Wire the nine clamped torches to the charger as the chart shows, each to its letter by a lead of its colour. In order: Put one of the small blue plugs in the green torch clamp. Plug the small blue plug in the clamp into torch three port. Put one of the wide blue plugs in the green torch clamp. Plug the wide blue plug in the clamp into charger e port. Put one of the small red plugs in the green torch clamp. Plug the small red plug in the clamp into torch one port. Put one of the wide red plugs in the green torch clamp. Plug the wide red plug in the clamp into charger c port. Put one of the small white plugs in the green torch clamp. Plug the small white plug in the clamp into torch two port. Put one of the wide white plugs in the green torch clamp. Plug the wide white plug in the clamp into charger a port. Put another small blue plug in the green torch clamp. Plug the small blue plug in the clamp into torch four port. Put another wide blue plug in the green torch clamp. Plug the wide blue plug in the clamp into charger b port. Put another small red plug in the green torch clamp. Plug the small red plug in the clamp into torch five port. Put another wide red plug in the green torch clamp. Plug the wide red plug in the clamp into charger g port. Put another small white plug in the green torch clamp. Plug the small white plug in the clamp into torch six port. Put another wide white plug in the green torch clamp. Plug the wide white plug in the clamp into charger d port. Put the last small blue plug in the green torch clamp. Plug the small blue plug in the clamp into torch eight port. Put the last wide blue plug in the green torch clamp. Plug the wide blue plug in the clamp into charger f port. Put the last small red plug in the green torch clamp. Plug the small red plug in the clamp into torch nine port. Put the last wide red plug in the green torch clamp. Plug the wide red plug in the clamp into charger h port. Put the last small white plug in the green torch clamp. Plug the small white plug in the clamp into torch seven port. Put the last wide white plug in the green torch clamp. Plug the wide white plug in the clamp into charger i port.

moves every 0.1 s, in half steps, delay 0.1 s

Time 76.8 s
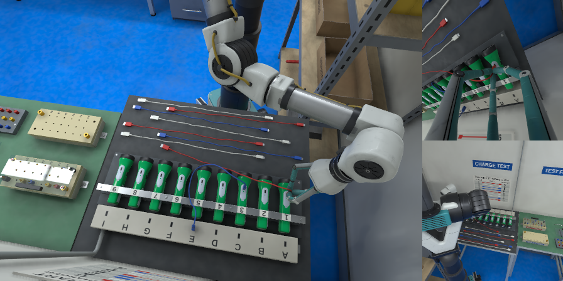C565 R555672287477597500534508406001t500494699i506503699m494505699e510612354

R498506502
R498508502
R498510504500500496500
R496512504499500490500
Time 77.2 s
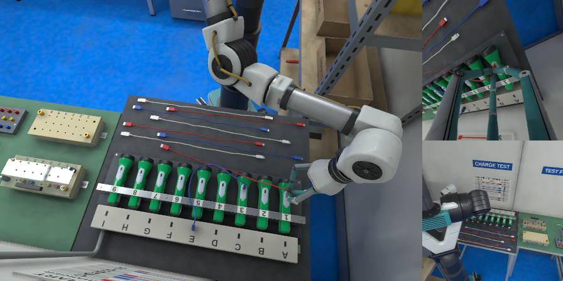C565 R555673287477597500534508406001t500494699i506503699m494505699e510613355

R494514506499500486500t500509497i490495496m511493495
R492518507501500484500t500510497i489494496m512492495
R492520507501500488500m513492495
R496522506i489494496
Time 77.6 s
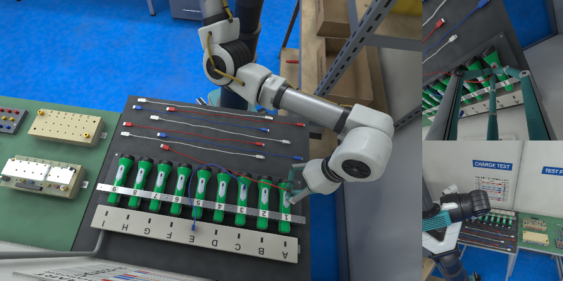C565 R554674287485599499535504406000t500494699i505503698m493504699e506615356

Rt500510496
hold
hold
hold
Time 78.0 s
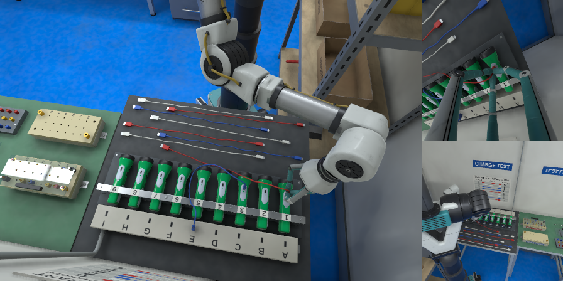C565 R554675287486599499535504406000t500494699i505503698m493504699e505616357

R500514504t500509497i491495497m512492495
R500512502m511493495
R502506502t500508498i492495498m511493496
R502498502i492496498m510494496
Rt500504498i496498498m507496497
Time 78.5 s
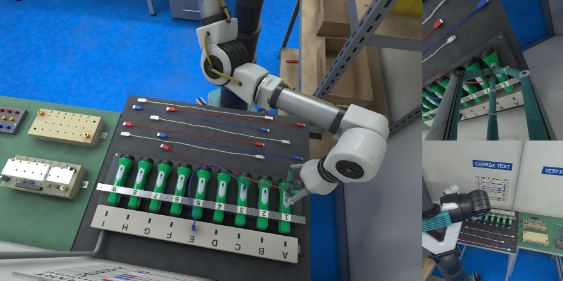C565 R554675287486599499535504406000t500494699i505503698m493504699e506615356

R500498502t500497499i502501500m500500499
Rt500492500i506504501m495502500
Rt500492501i506504502m494503501
Ri505504501
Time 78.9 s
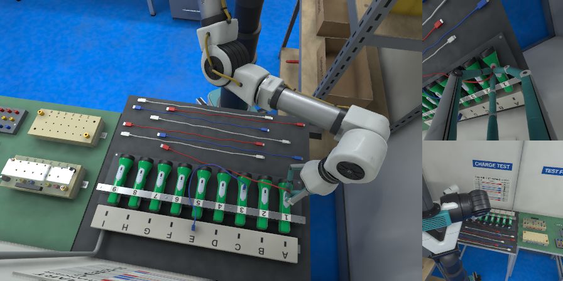C565 R555675287486599500535505406006t500491698i508504698m492505699e506615356

R502492504t500497500i503502500m497502500
R504470504496500498500t500498500i502501500m498501500
R506442506492500497500t500498500i502501500m498501500e486500495
R505418510483498493500
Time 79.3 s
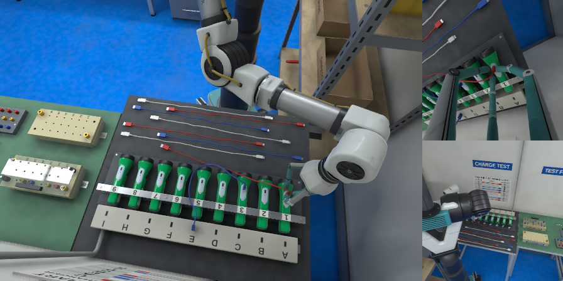C565 R555674287486599499535504406018t500484699i514508699m487508699e506616356

R495410516479496492500t500497500i503501500m497501500
R474420528475490492500i502501500m498501500
R449438538476486496500
R418464550478480502500
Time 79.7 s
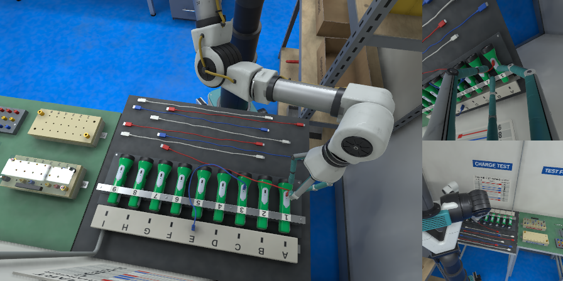C565 R554661288491599487537492408025t500481699i516509700m484509700e497620359

R396486558480476505500
R381502565483472509500
R373512568485470511500
R373516568489470515500
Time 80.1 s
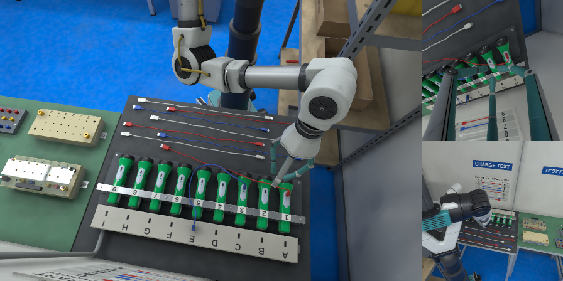C565 R540658295491597476547483414025t500481699i517509700m484509700e483625366

R375518566493470519500
R382518561502470522500
R388522557510470525500
R396522552516470531500e405472515
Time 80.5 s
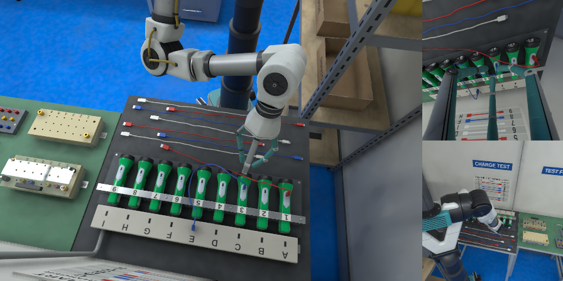C565 R520661305488595470562483424025t500481699i517509700m484509700e460627375

R399524550521470535500e407456495
R403526549525472536500e402436473
R401526547525472536500e401424463
R399528548527472536500e405420463
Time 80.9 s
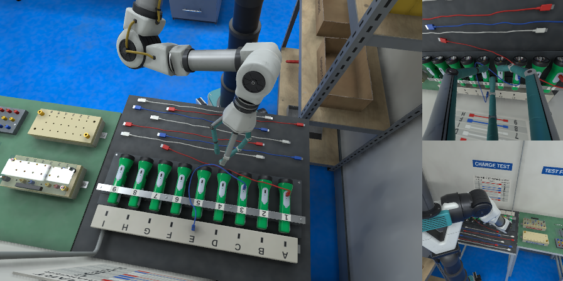C565 R503665313477594476575502434025t500481699i517509700m484509700e446622376

R399528550527472536500e416422470
R401528550527472536500e426428477
R401526550527472534500e437434483
R403528549527472534500e445440486
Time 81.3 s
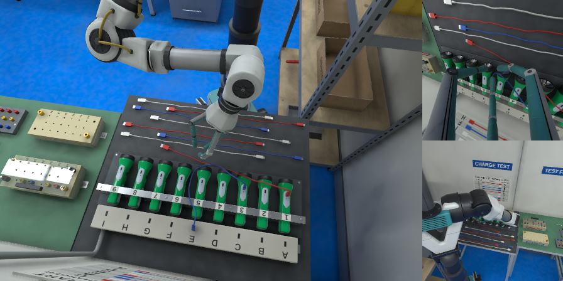C565 R487670320462591483582525448025t500481699i517509700m484509700e432610371

R403530549527474534500e453446489
R409532545527474534500e465452487
R419536540529476534500e479460482
R436544531532476532500e500472470
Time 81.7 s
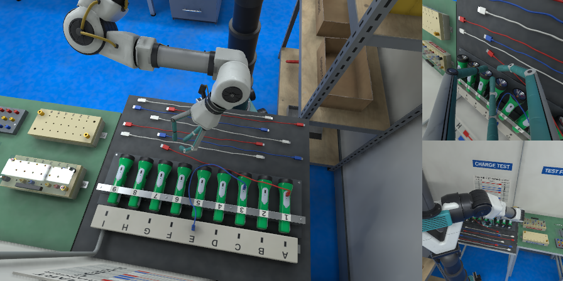C565 R470674328447584489582547466025t500481699i517509700m484509700e425601369

R453550522534480532500e519484460
R471558512538482529500e541496453
R482558505538486527500e553504452
R492544501530490520500
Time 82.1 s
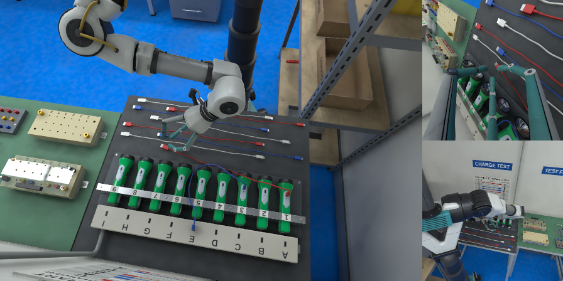C565 R460683333433574498574566488025t500481699i517509700m484509700e429599362

hold
hold
hold
hold
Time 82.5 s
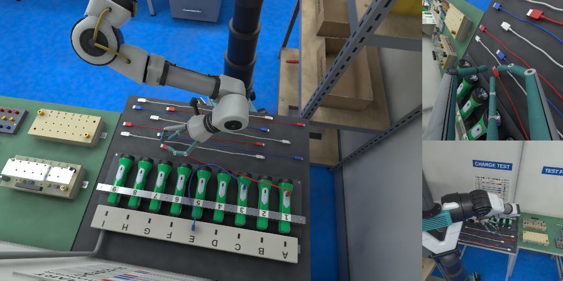C565 R459687333428569503569572497025t500481699i517509700m484509700e432600359

hold
R492510495498504500500
R483522489
R483530489500506500500
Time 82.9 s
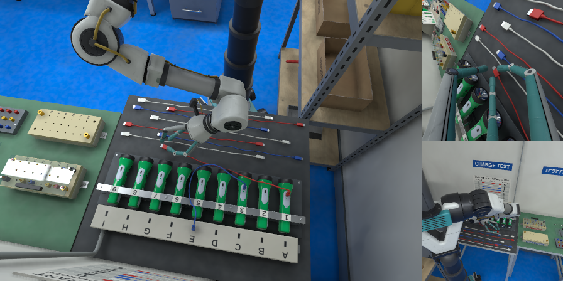C565 R458688332428569504569572496025t500481699i517509700m484509700e433600359

R490528495
R498522500
R500518502
R500512502
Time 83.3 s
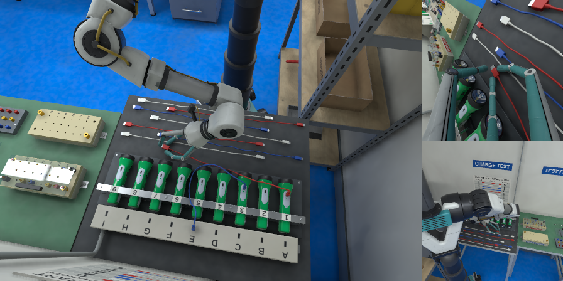C565 R457692331428569505569572496025t500481699i516509699m484509699e433601359

hold
Rm499503501
Rt500502500i498503501m502502501
Rt500505500i496502501m504501501
Ri496502501
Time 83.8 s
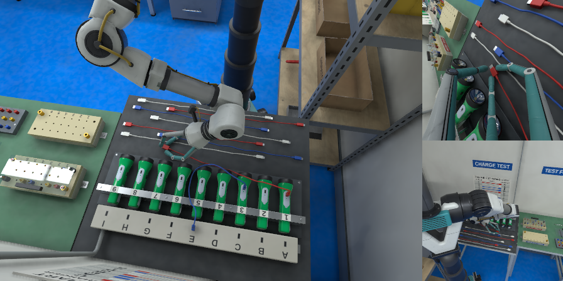C565 R457693331428569505569572496022t500481699i517506699m484505699e434601359

Rt500505500i495501500m505501500
Rt500505500i495501500m505501500
Rt500505500i499504500m501503500
Rt500505500
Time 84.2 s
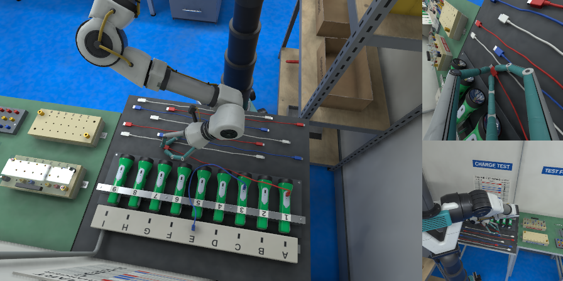C565 R457693331428569505569572496013t500489699i515504699m487504699e434602360

Rt500505500
Rt500505500i500504501
Rt500501500
Rt500503498i494500499m506500499
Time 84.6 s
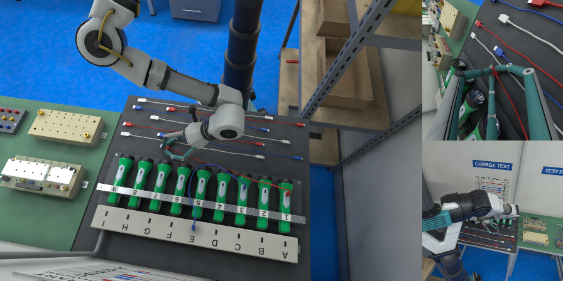C565 R457693331428569505569572496010t500494699i514504698m487504699e434601360

Rt500506497i491498498m509498498
R498500504
R498492504i491499498
R500482504500496500500
R506472504500484500500t500504499m509498497
R514464503498470500500t500501500i491497497m510496497
R524466502500458500500i490497497
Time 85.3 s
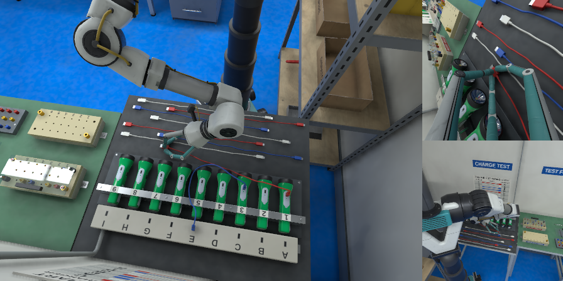C565 R457692331428570503569572497007t500498698i514505699m488505699e433601360

R532472500500452500500
R538480499500448500500m509497497
R542486497500448500500
R544488497498446500500m510498497
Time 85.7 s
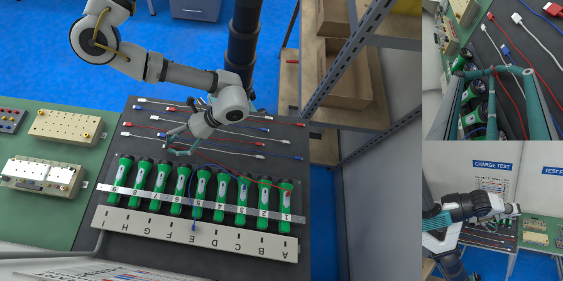C565 R461687330430570486568572514007t500497698i514505699m488504699e431599359

R546490495498446500500
R544490495500446500500i490498497
R544490495500446500500
R544490495500446500500e491482493
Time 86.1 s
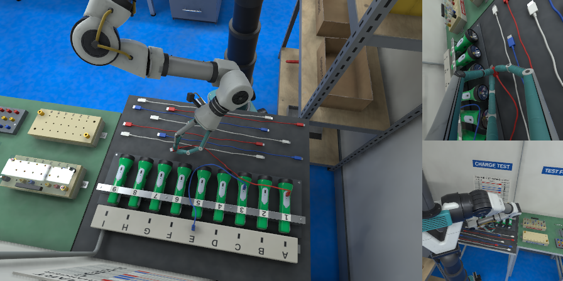C565 R468686327437570466562572532007t500497698i514505699m488505699e432599359

R544490493498446500500t500501500
R544492493500446500500
R544496493500446500500
R543498491500446500500i490499497
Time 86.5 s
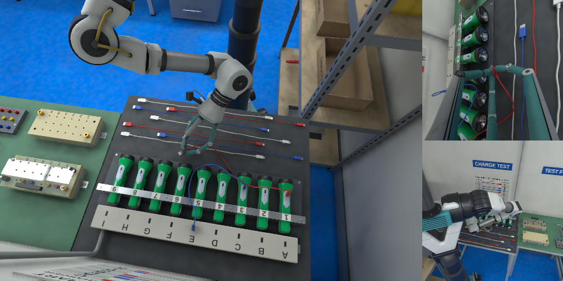C565 R476685324449570450550572549007t500497698i514505699m488505699e431597358

R543502489500446500500
R543504487500446500500
R543504485500446500500
R543504483500446500500
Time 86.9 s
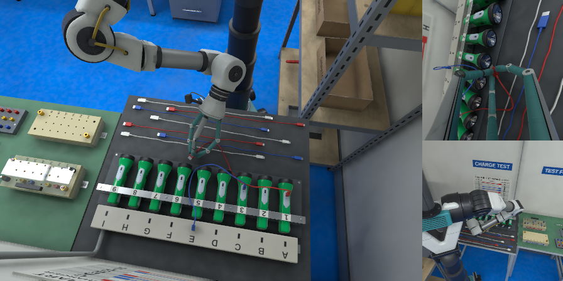C565 R483685322465570437534572561007t500497698i514505699m488505699e429594358

R543504483500444500500
R543506483500444500500i489499497
R545506483500444498500e476462496
R543506483500446498500
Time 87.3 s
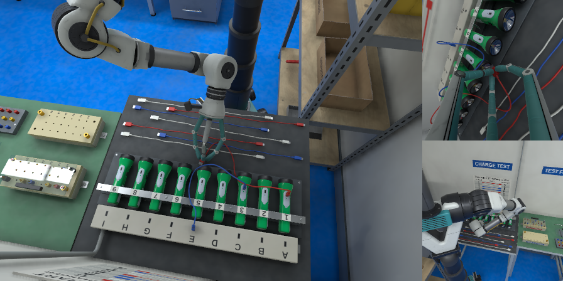C565 R491686318485570430514572568007t500497698i513505699m488505699e426590358

R541506485500448498500i490499497m510498497
R529502488500462500500
R518500495
hold
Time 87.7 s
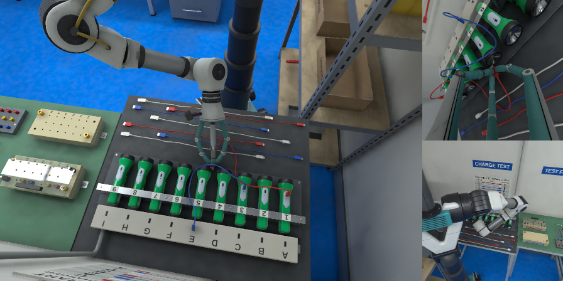C565 R499688315504570429496572570007t500497698i513506699m488505699e423586357

hold
Rm511499496
hold
R502498502498500500500
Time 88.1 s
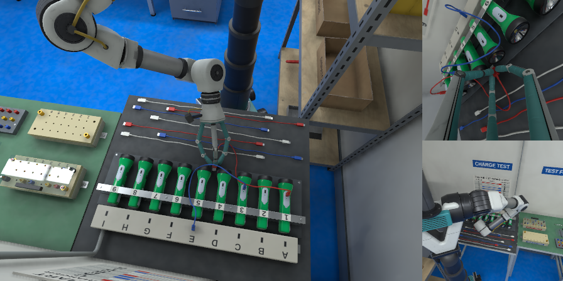C565 R500688314507570429493572570007t500497698i514506699m489506699e422585357

R504502500492506501500m510498497
R506508498486510501500
R506512496482516503500
R506514494480518503500
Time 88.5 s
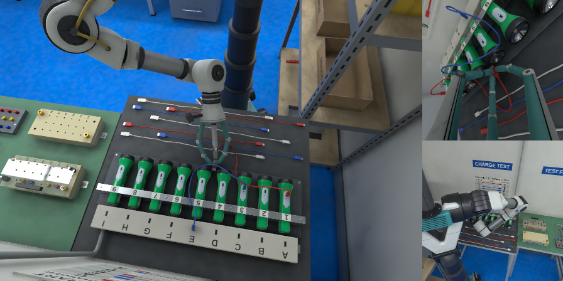C565 R500688314505567426495574567007t500497698i514506699m489506699e425589356

R504514494
R501514492i492499498m508498498
Ri497499499m503499499
Rt500499500i501500500m499500500
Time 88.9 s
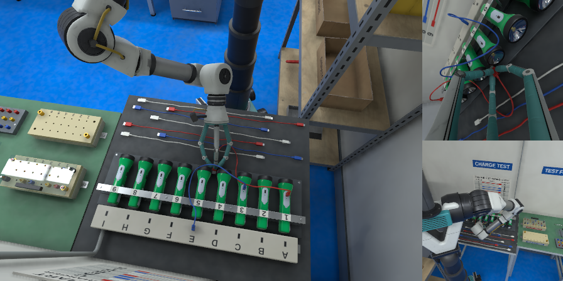C565 R500690312499562421498579562007t500497698i514506699m488506699e429593356

Rt500498500i501501500m499501500
Rt500498500i501501500m498502500
Rt500497500i502502500m498502500
Rt500492500i505504500m495504500
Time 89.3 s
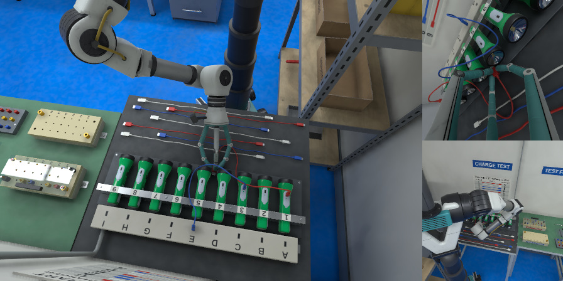C565 R500691312499561421498579561011t500495698i516506699m487506699e430594356

Rt500488501i507506500m492507501
Rt500490501i507507501m491508501
Rt500494501i506508501m492508502
Ri505508501m493508502
